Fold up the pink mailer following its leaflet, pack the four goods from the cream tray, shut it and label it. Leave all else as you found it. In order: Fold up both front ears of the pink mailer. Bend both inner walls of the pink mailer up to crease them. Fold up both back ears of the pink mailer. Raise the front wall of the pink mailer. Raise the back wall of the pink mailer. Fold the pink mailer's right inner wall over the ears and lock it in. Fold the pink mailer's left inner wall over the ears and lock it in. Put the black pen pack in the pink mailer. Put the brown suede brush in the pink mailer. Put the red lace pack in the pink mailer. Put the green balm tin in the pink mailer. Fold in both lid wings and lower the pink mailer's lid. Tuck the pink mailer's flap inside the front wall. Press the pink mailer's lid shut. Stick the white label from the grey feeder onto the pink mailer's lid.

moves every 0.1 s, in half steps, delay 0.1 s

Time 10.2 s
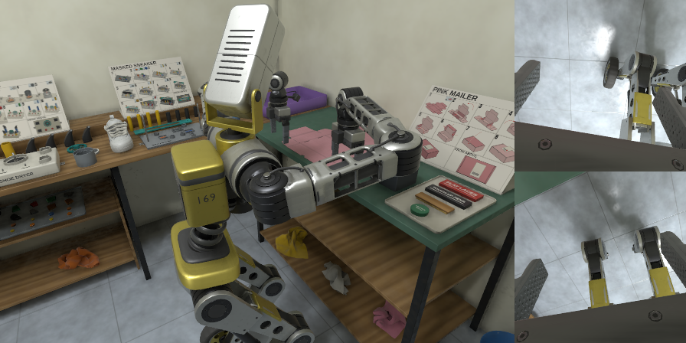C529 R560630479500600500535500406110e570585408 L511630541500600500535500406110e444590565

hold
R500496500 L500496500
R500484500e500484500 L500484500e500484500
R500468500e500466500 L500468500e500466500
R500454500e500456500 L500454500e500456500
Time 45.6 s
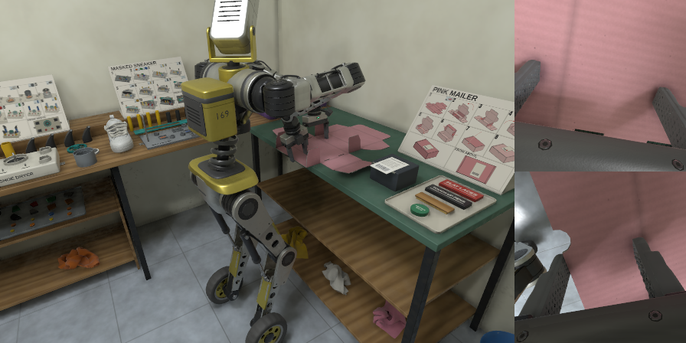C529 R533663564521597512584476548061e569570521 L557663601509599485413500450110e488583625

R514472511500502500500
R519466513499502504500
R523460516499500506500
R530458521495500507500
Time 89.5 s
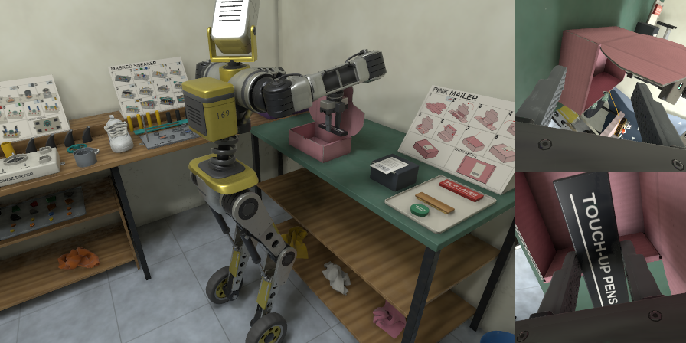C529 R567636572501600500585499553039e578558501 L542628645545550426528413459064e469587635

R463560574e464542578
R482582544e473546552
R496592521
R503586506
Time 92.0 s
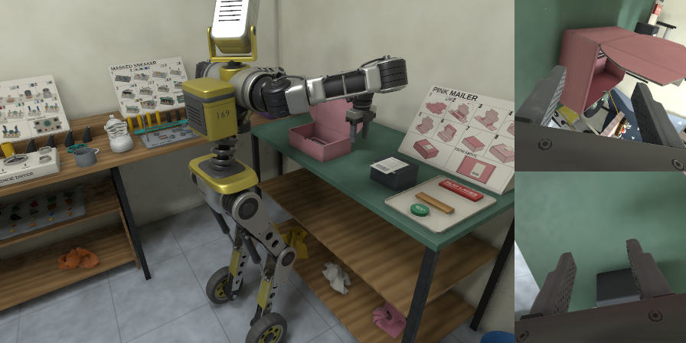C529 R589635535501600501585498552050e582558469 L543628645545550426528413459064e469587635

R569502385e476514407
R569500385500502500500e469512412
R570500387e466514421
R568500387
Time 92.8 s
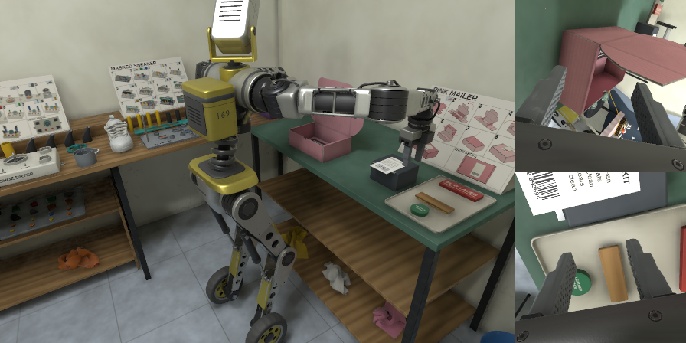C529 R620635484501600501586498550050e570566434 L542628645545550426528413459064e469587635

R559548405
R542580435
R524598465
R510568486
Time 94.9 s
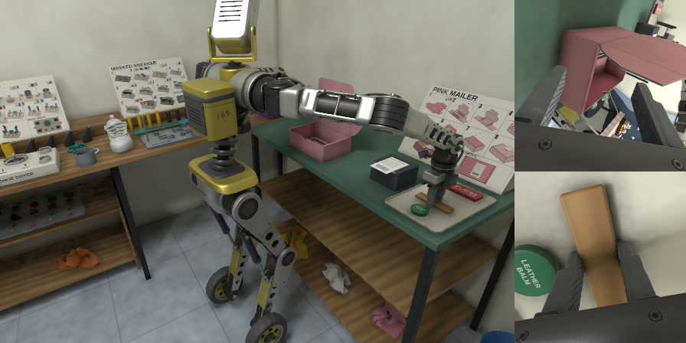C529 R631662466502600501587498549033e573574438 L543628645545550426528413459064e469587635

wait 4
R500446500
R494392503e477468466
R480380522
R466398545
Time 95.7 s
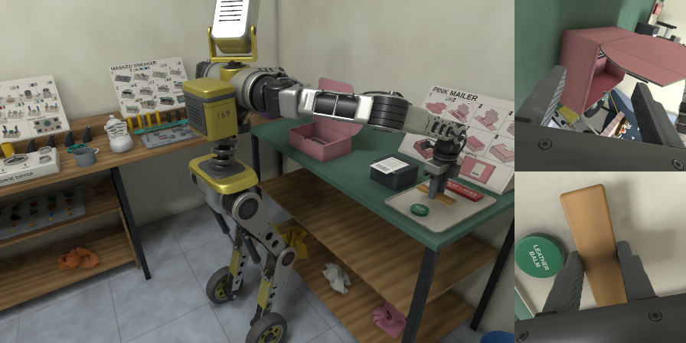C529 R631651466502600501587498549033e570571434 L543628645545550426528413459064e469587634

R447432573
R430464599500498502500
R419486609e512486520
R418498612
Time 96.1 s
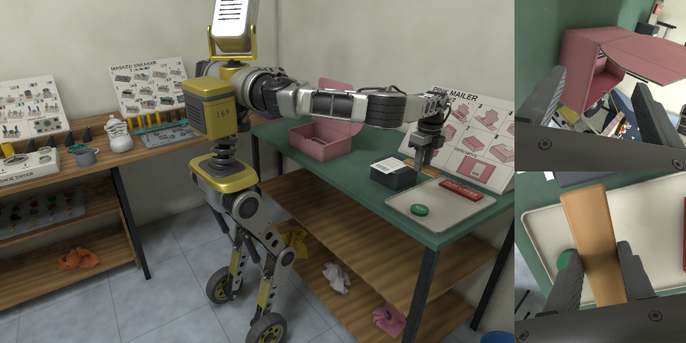C529 R620635481502600501587498550033e568568431 L542628645545550426528413459064e469587634

R420500613500498500500
R418502614
R418502612
R418500612e536478579
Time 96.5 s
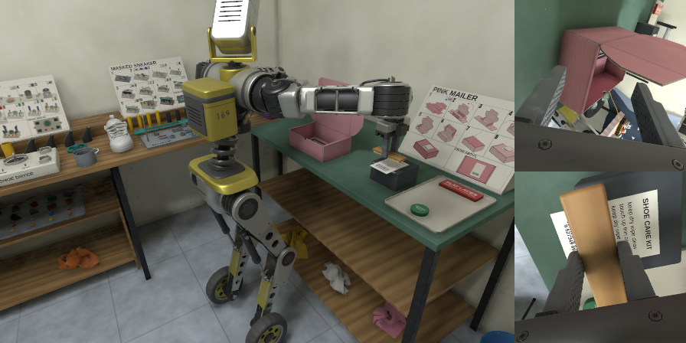C529 R602635505502600500586498551033e574564440 L543628645545550426528413459064e469587635

R420500611502498502500e534478591
R420500611e528482605
R420502611e522488614
R422500611500498500500e514490615
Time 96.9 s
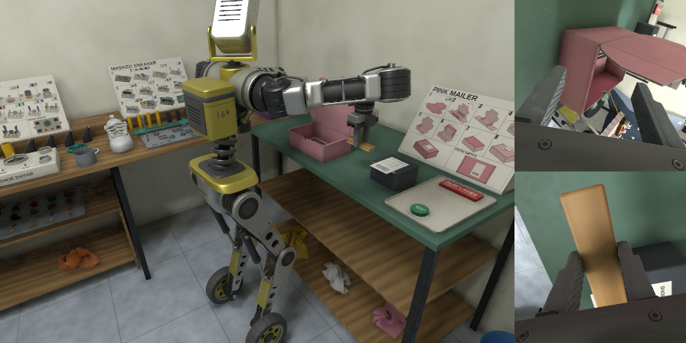C529 R584635530502600501586498551033e581560460 L543628645545550426528413459064e469587635

R420500611e505494619
R419502609e493502624
R422502611e481502624
R421506609502498500500e472506617
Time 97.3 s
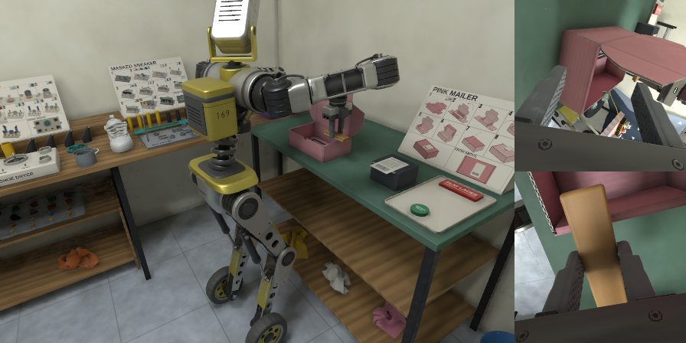C529 R566635554502600500585498552033e582559487 L543628645545550426528413459064e469587635

R430526599e464520611
R441552583e463538595
R465580552e473552562
R486596523e484558536
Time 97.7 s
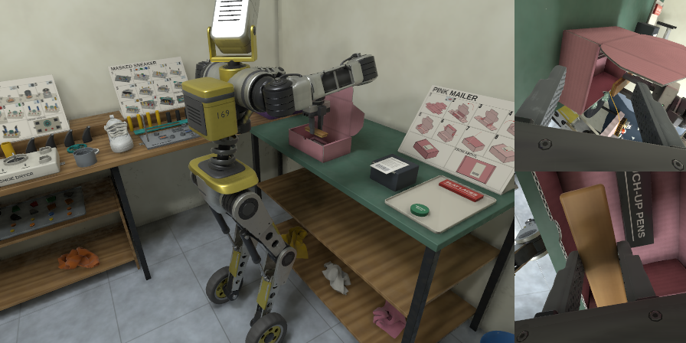C529 R550642576502600500585498553033e574564512 L542628645545550426528413459064e469587635

R500590508e491552516
R504574501e492544512
R504546499e496524503
R502518500500500500511
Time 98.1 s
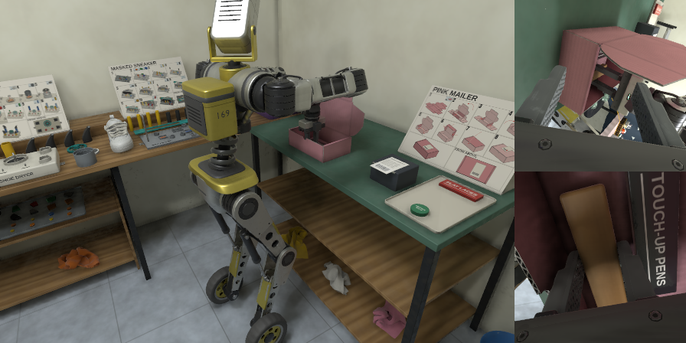C529 R548661579502600501585498553033e571575518 L543628645545550426528413459064e469587635

R502506498
hold
hold
hold
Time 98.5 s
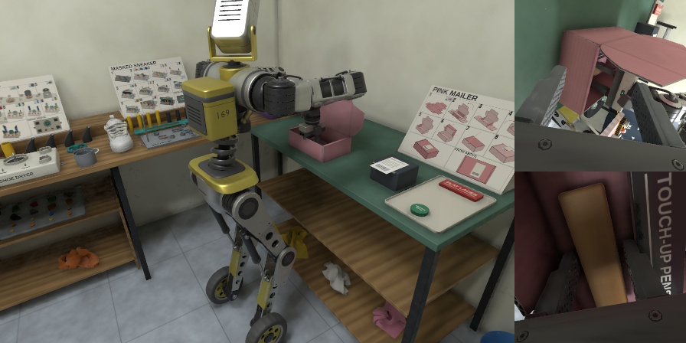C529 R548663579502600501585498553044e571576518 L543628645545550426528413459064e469587634

hold
R500448500
R501396496
R513384481e519428464
R530398464498500498500e520436455
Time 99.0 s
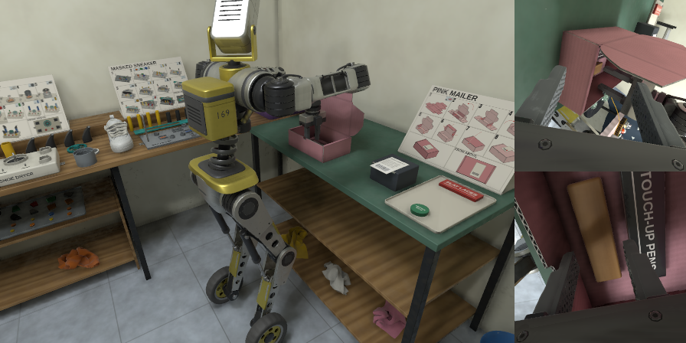C529 R549649578502600501585498553044e573570516 L542628645545550426528413459064e469587634

R553430439493500495500e525452438
R571462415488502492500e526464426
R581486403488502492500e526478415
R585496402490502492500e522486414
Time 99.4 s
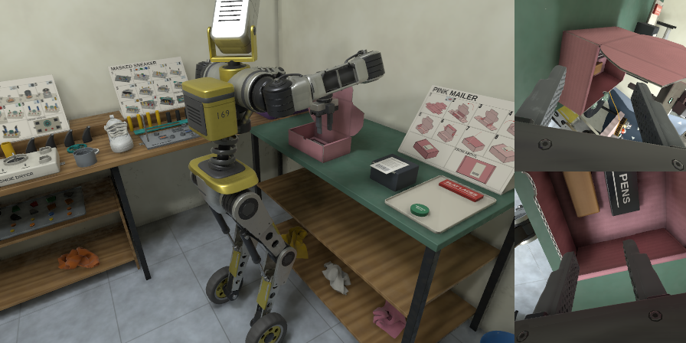C529 R562636563506600496585497552044e578559503 L543628645545550426528413459064e469587635

R587500402488502490500
R585500402488502490500
R587500404490502492500
R590498407490502492500e500494427
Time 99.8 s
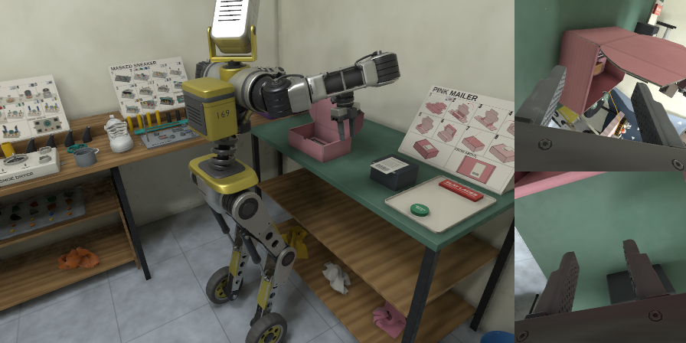C529 R581635542513598488586495551044e582557483 L542628645545550426528413459064e469587635

R595498410488502490500
R597498414488502490500
R600498417488502490500
R601496423490502490504
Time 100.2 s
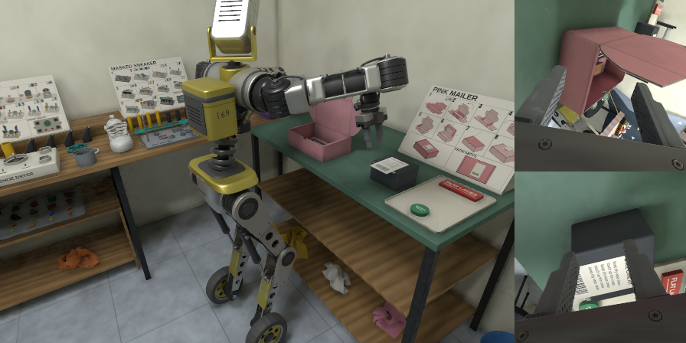C529 R602635522519596480586493550044e582557467 L542628645545550426528413459064e469587635

R604496425490502490500
R606496427490502490500
R608496428490502490500e499520482
R608496428490502490504
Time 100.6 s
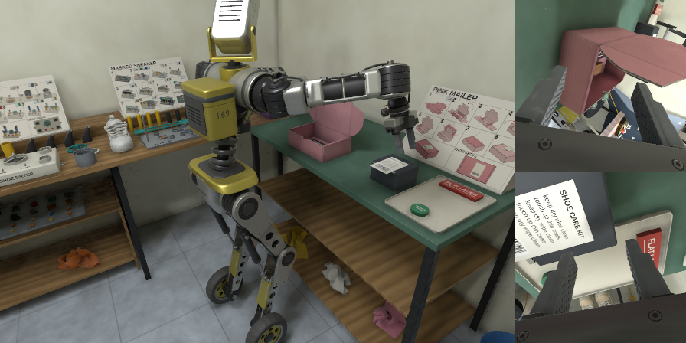C529 R625634506525593473586491550048e581559460 L543628645545550426528413459064e469587635

R606496429490502490500
R604500429490502490500
R601518434490500490500
R591544444490500490504
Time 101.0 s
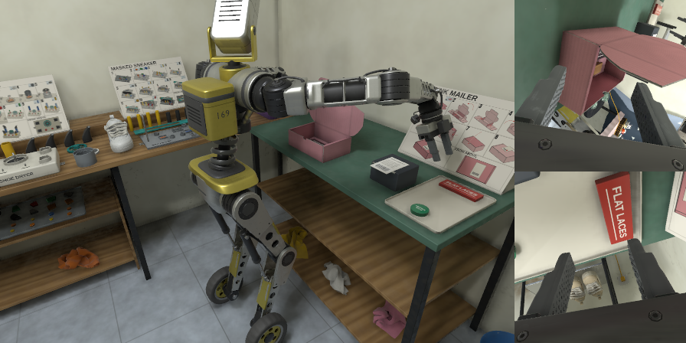C529 R648634489531589465587489549052e581564460 L542628645545550426528413459064e469587635

R564578463
R535596483
R515566495500500498500
hold
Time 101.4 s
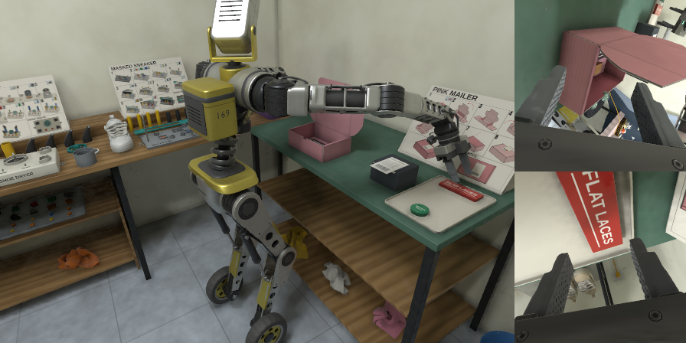C529 R660651481533586461586489549056e583575469 L543628645545550426528413459064e469587635

R499502506
hold
hold
hold
R500514508e501504514
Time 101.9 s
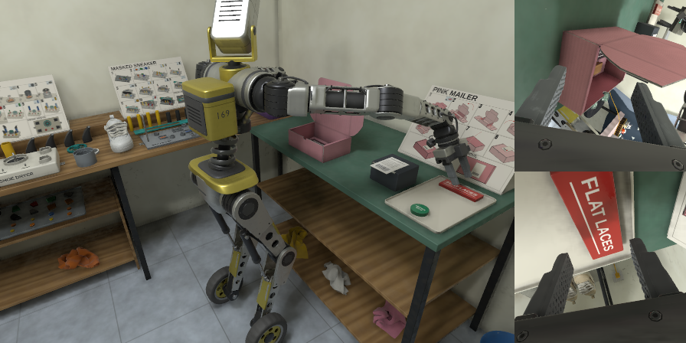C529 R661651482534586462586488549056e583577471 L543628645545550426528413459064e469587635

R498530513e501512524
R498534511
R499530504
R500522502
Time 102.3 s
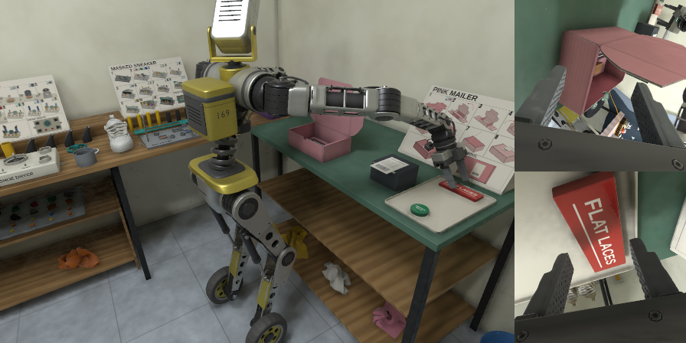C529 R660656484534586461586488549056e583580474 L543628645545550426528413459064e469587635

R500510500
R500504500
hold
hold
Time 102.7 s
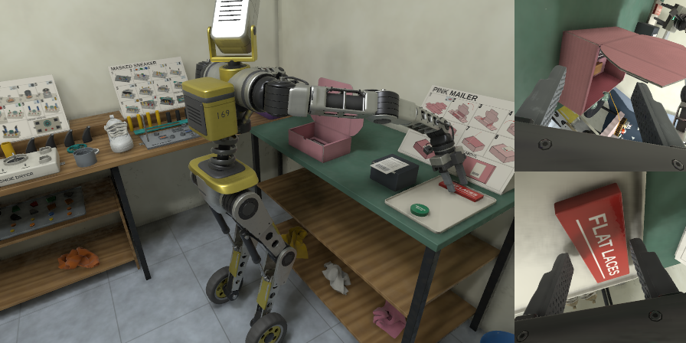C529 R660659484534586462586488549056e583582476 L543628645545550426528413459064e469587635

R500498500500500500460
R500498500500500500460
R500500500500500500460
R500502500500500500481
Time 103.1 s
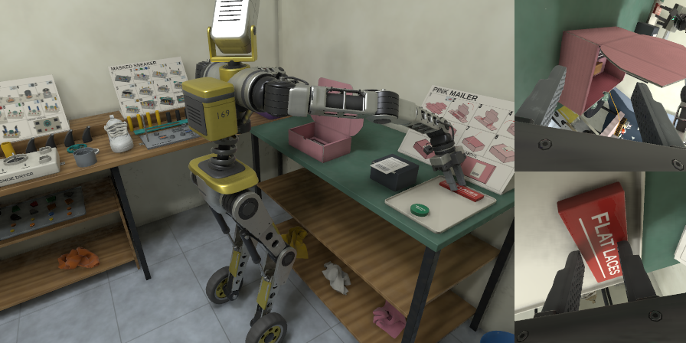C529 R660659484534586462586488549019e583582475 L542628645545550426528413459064e469587635

hold
hold
hold
hold
R506492501503500495500
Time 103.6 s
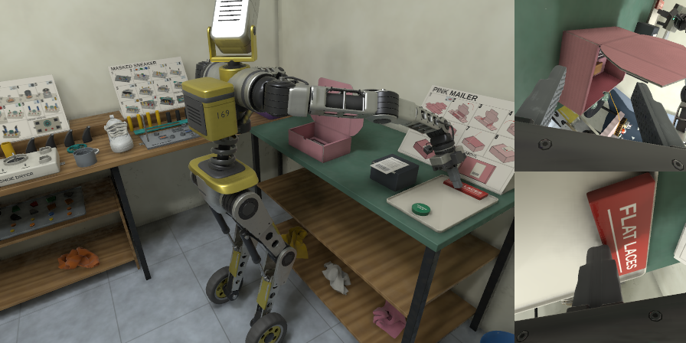C529 R660659484534586462586488549000e583582475 L542628645545550426528413459064e469587635

R515484503506502491500
R520488506
R520498510502500498500
R514510510
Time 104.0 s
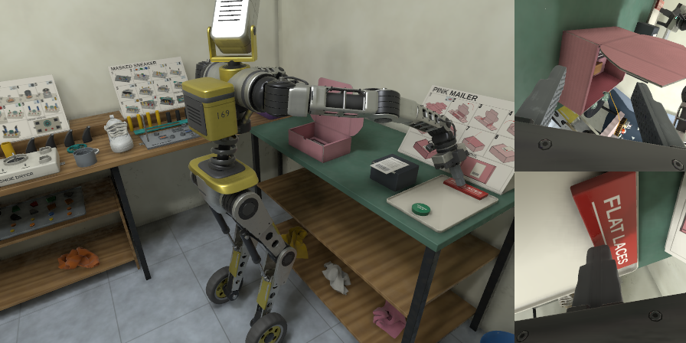C529 R663657484537585464586483548000e583581475 L542628645545550426528413459064e469587635

R505516503
R486512492
R472506483
R463508479
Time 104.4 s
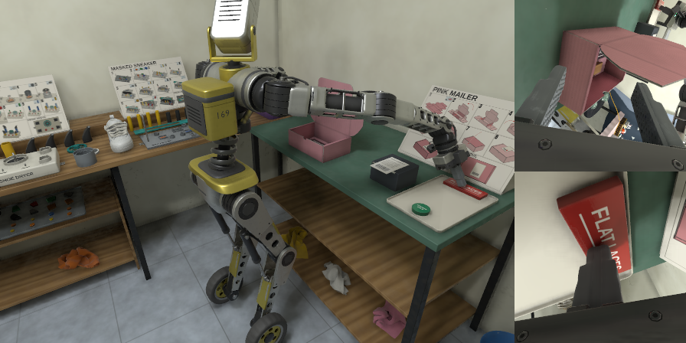C529 R664659485538585464586482548000e583583477 L542628645545550426528413459064e469587635

R461508479
R459508477
R463506479
R477494484
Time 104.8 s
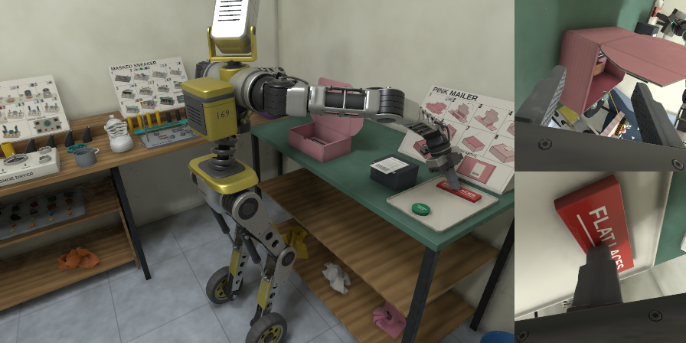C529 R656659481539585464585482549000e583577465 L542628645545549426528413459064e469587635

R491482494501500504500
R496480513509498517500
R493488528521498533540
R492494534526498538540
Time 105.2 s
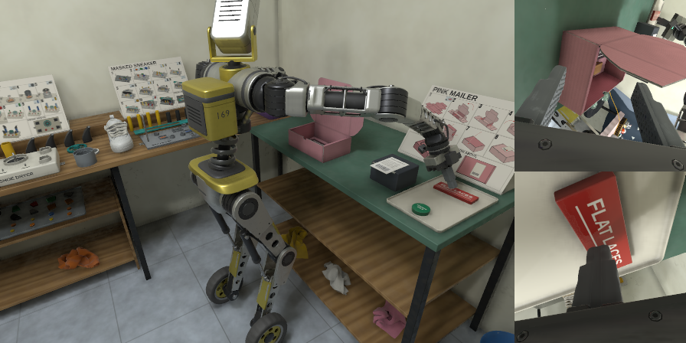C529 R653656480534588467586485549000e582575461 L542628645545550426528413459064e469587635

R490496532525496534540
R494496522516496521533
hold
hold
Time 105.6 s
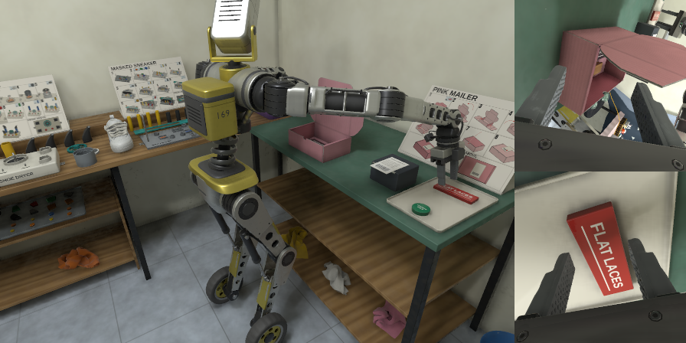C529 R651655487512598483587498549063e583578467 L543628645545550426528413459064e469587635

hold
hold
hold
R498512500505494503500
R496522501509488504500
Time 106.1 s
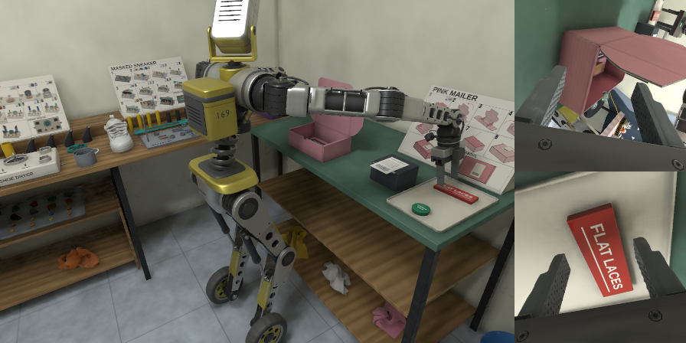C529 R651655487512598484587498550063e583578467 L542628645545550426528413459064e469587635

R498528500507492505500
R500528500
R500522502500500500500
R500512500
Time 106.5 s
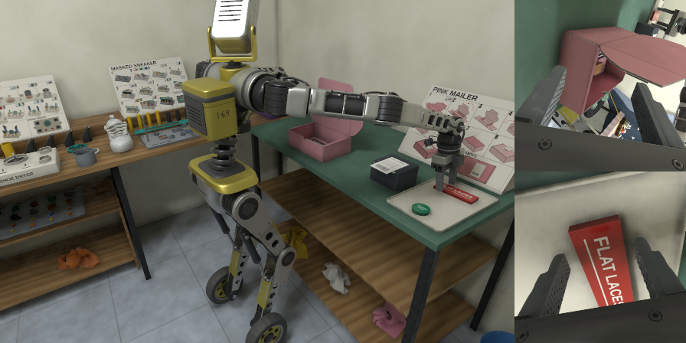C529 R651661487509599488584499554063e583582468 L543628645545550426528413459064e469587635

hold
hold
R500500500500500500460
R500500500500500500460
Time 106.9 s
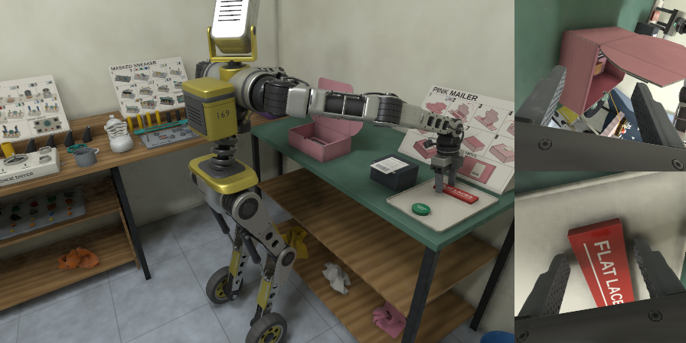C529 R651662487510599488584498554061e582583468 L543628645545550426528413459064e469587635

R500500500500500500460
R500500500500500500490
R500500500500500500490
R500500500500500500490
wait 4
R500448500
R494398503
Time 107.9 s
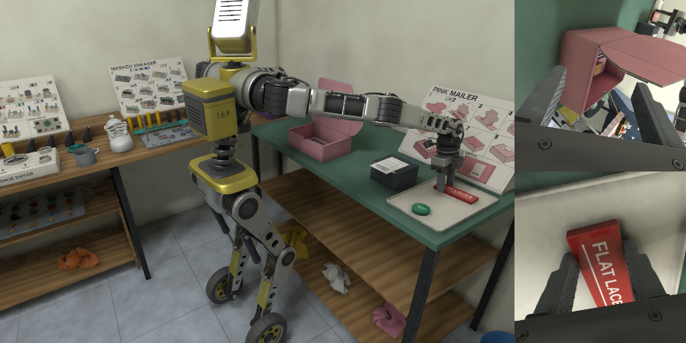C529 R651661487510599488584499554043e582583468 L543628645545550426528413459064e469587635

R478386512
R460402526
R435432545e488456460
R412460562e490466469
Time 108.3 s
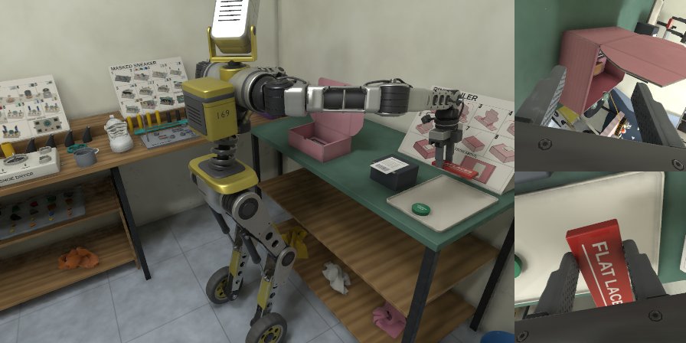C529 R645638491511599488584497554043e581571458 L543628645545550426528413459064e469587635

R400484570e492480479
R396498575e497492493
R394504575e501494506
R395504577e506492521
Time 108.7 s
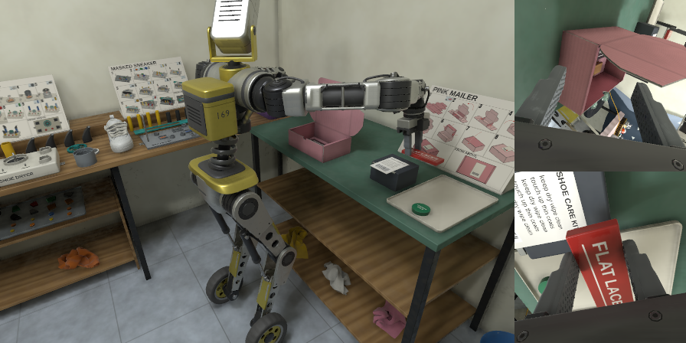C529 R623634506511599488584498554043e580566453 L543628645545550426528413459064e469587635

R397504579
R399504581
R405504586
R410504593e513496579
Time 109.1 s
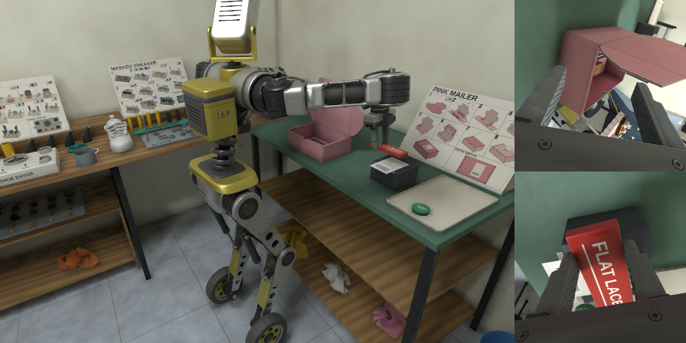C529 R600635524510599488584498554043e581564459 L543628645545550426528413459064e469587635

R417502598e510494592
R422502603e503498601
R429502605e495498609
R433500609
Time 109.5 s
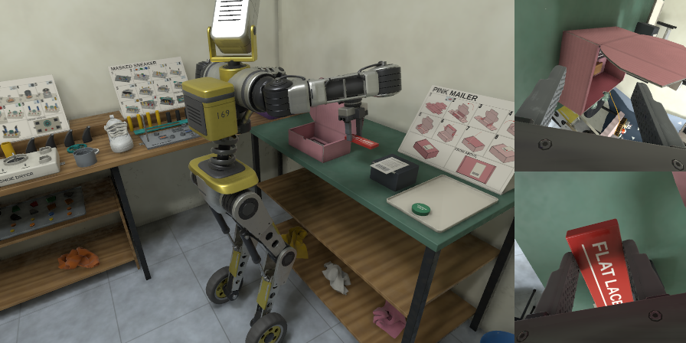C529 R582635546510599487584498554043e583564479 L543628645545550426528413459064e469587635

R436498610
R435500608
R435502608e456506608
R435504608
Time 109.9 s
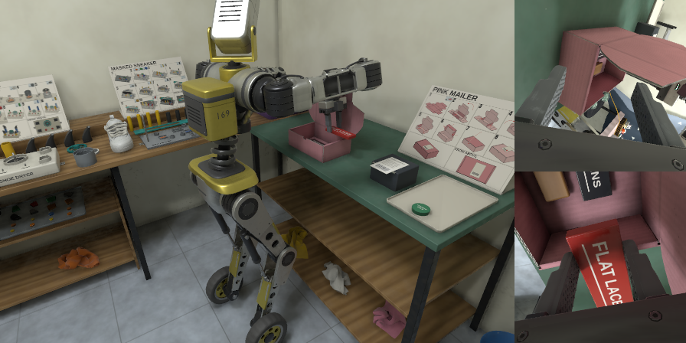C529 R568635570510599487584499554043e578565504 L543628645545550426528413459064e469587635

R440520601
R450542591
R471568563
R490586532
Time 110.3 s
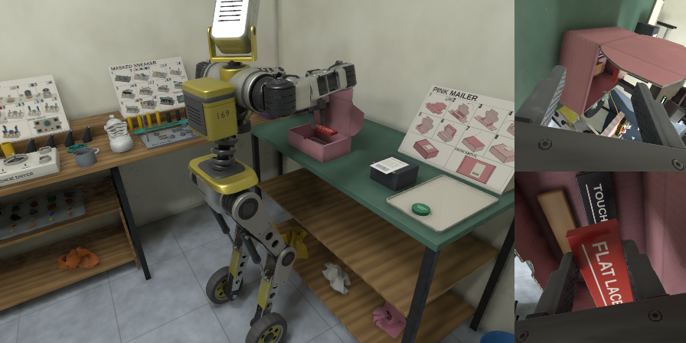C529 R555642591510599487584499554043e565571527 L542628645545550426528413459064e469587635

R501584514e477542517
R503566504
R504540499
R504520499500502500511
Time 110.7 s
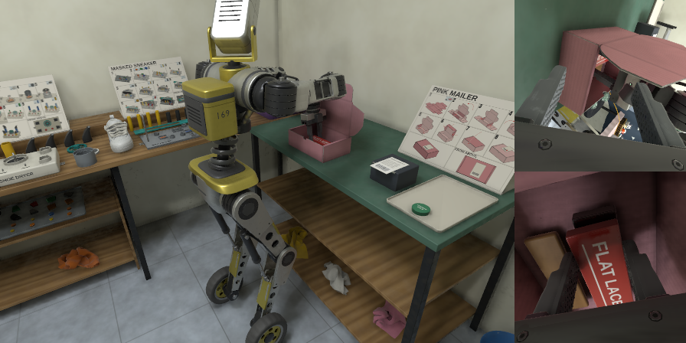C529 R555658593510599488584498554043e558580532 L542628645545550426528413459064e469587635

hold
R502504500500500500500
hold
hold
R500500500
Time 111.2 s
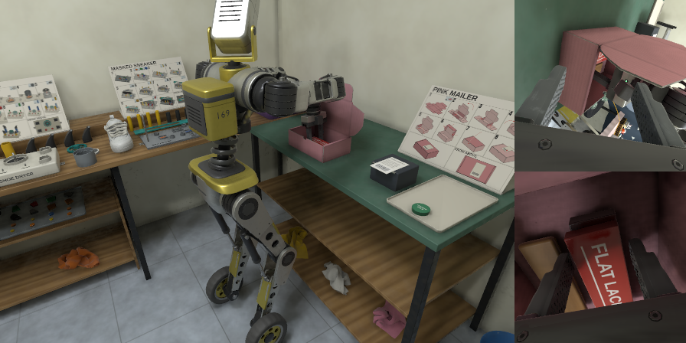C529 R555659594510599488585498553054e558582532 L542628645545550426528413459064e469587635

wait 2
R497450496
R498400488
R512392465
R523412439500500502500e555436438
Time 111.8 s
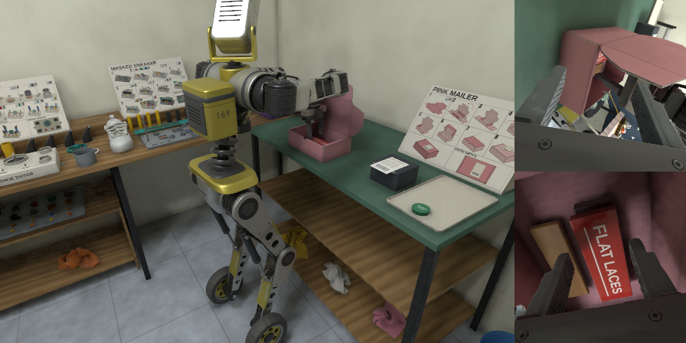C529 R555648593510599488585498553054e561576530 L542628645545550426528413459064e469587635

R538446413502502502500
R549476393502502502503
R553492384503500504500
R555498382e548490379
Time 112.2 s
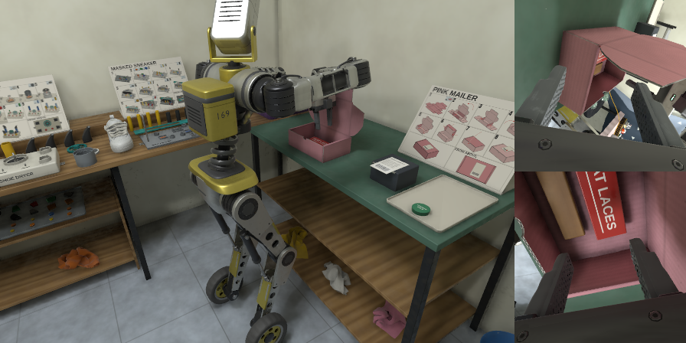C529 R562636575509599490585497553057e575566512 L542628645545550426528413459064e469587635

R555502382500502502500e535488375
R555502383503502504500e523492375
R555502383
R555502383502500502503
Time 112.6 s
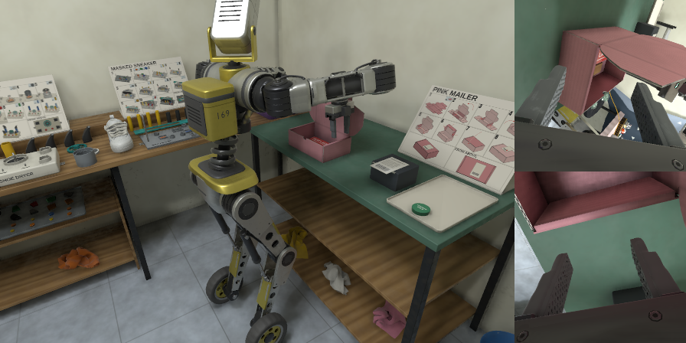C529 R574635549507599492585498552057e583564484 L542628645545550426528413459064e469587635

R553502384502502502500
R553502384502502502500
R553500384501502504500e466508386
R553500384501500504500e457504392
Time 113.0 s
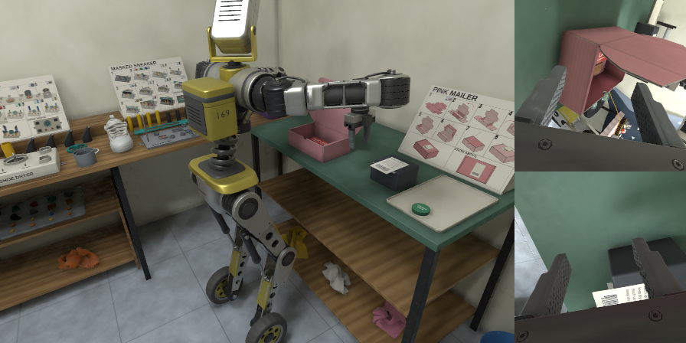C529 R587636524506600495586497551060e581566456 L542628645545550426528413459064e469587635

R553500386502500502500
R553500386502502502504
R555502385502502502500
R555502385502500502504
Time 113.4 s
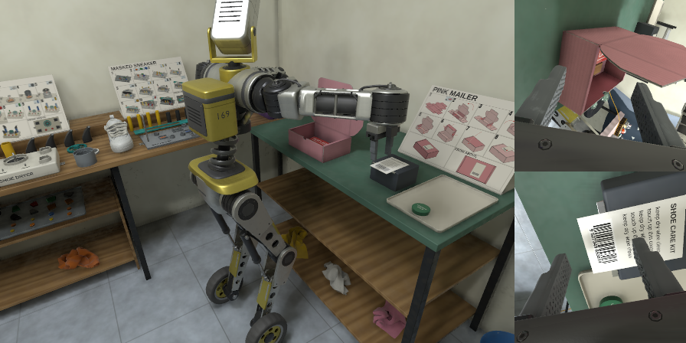C529 R598636498503600497586498551061e570568434 L542628645545550426528413459064e469587635

R553502386502500502500
R554506388502502502500
R549526395
R543548408502500500500
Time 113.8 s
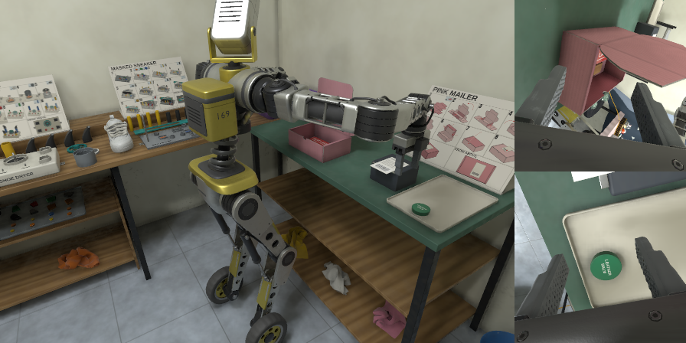C529 R611636473502600500587499550065e560572422 L542628645545550426528413459064e469587635

R533578437502500500500
R520594466500500500503
R508564488
R502522498
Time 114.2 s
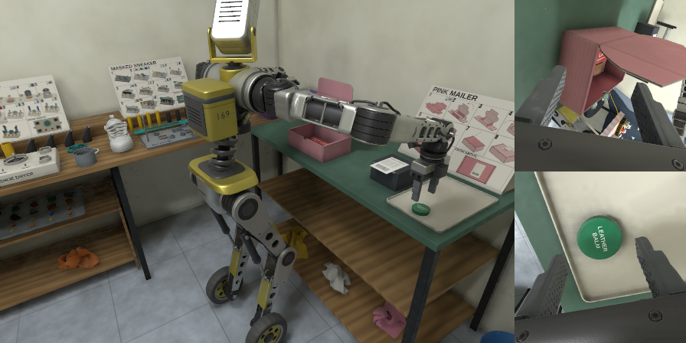C529 R618652458501600501587499550069e559573421 L543628645545550426528413459064e469587635

hold
hold
hold
hold
R498514502
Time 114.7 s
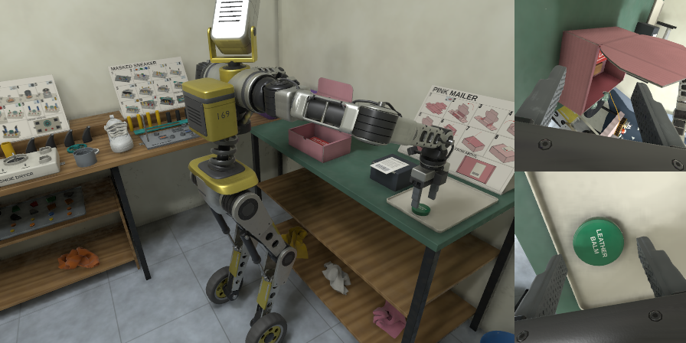C529 R618655458501600501587498550068e560574422 L543628645545550426528413459064e469587635

R498530502
R498534502e512498510
R500530502e512498510
R500520500e507500507
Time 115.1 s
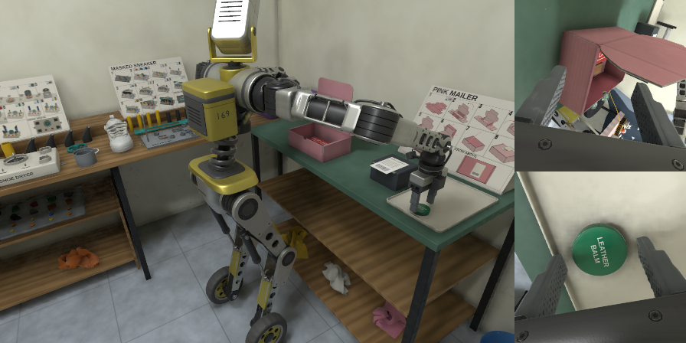C529 R618660458501600501587499550068e561574423 L543628645545550426528413459064e469587635

R500510500e505500503
hold
hold
R500500500
